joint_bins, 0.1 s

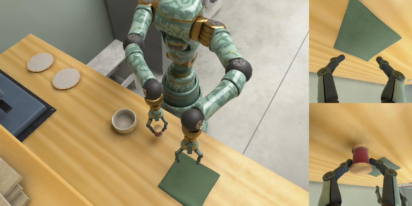R joints 101 -18 -90 42 85 -67 -71, 502 201 61, 32 30 -90, -69 73 0, 27, tips 0 -19 96, 0 19 97. L joints 116 50 -112 66 87 -72 -43, 551 361 88, 36 20 -91, -50 87 0, 54, tips 0 33 96, 0 -32 97. Torso joints 306. Camera 812 462 845, -43 -36 -83, -58 81 -5

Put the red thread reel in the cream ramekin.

133 141 131 144 128 123 137 38 128 128 128 128 128 128 128 128 128 128 128 128 128 167 128 128 128 128 128 128 128
